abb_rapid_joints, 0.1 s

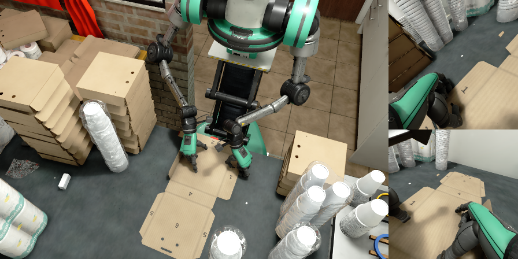R joints 21 31 -51 97 16 -44 64, 462 -31 11, 1 43 -90, 100 -1 1, 76, tips 17 -17 121, 15 106 123, 7 44 74, -10 40 66, -22 39 59. L joints 17 13 -40 91 -13 -93 111, 458 127 -1, 16 -19 -97, -35 -93 12, 23, tips 16 -20 106, 17 -72 107, 6 -44 74, -10 -40 66, -22 -39 60. Torso joints 332. Base. Camera 1053 185 1192, -51 -21 -83, -35 94 -2
T_ROB_R: MoveAbsJ [20.8,31.0,-51.1,97.0,15.6,-44.0,63.9], vmax, fine, tool0;
T_ROB_R: g_MoveTo 76.4;
T_ROB_R: Set_thumb [17.3,-16.5,121.0];
T_ROB_R: Set_index [15.1,105.9,123.2];
T_ROB_R: Set_middle [6.6,43.8,74.0];
T_ROB_R: Set_ring [-9.8,40.1,65.8];
T_ROB_R: Set_little [-21.5,39.0,59.1];
T_ROB_L: MoveAbsJ [17.1,13.4,-39.8,91.4,-12.6,-93.4,110.9], vmax, fine, tool0;
T_ROB_L: g_MoveTo 22.9;
T_ROB_L: Set_thumb [16.1,-19.9,106.0];
T_ROB_L: Set_index [16.7,-71.9,107.3];
T_ROB_L: Set_middle [6.2,-43.6,74.5];
T_ROB_L: Set_ring [-9.8,-40.1,66.0];
T_ROB_L: Set_little [-21.5,-39.1,59.5];
Set_torso [332.1];
Set_base [0.0,0.0,0.0];

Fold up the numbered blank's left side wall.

T_ROB_R: MoveAbsJ [20.0,29.8,-51.5,94.4,14.0,-42.7,64.3], vmax, fine, tool0;
T_ROB_R: g_MoveTo 61.5;
T_ROB_R: Set_thumb [11.3,-5.6,123.0];
T_ROB_R: Set_index [13.1,91.2,126.9];
T_ROB_R: Set_middle [6.6,43.8,74.1];
T_ROB_R: Set_ring [-9.8,40.1,65.5];
T_ROB_R: Set_little [-21.3,38.9,59.1];
T_ROB_L: MoveAbsJ [17.4,13.0,-40.0,90.9,-12.5,-93.3,110.7], vmax, fine, tool0;
T_ROB_L: g_MoveTo 20.3;
T_ROB_L: Set_thumb [16.1,-19.8,106.0];
T_ROB_L: Set_index [16.7,-67.8,106.3];
T_ROB_L: Set_middle [6.2,-43.6,74.6];
T_ROB_L: Set_ring [-10.0,-40.4,65.4];
T_ROB_L: Set_little [-21.3,-39.2,59.6];
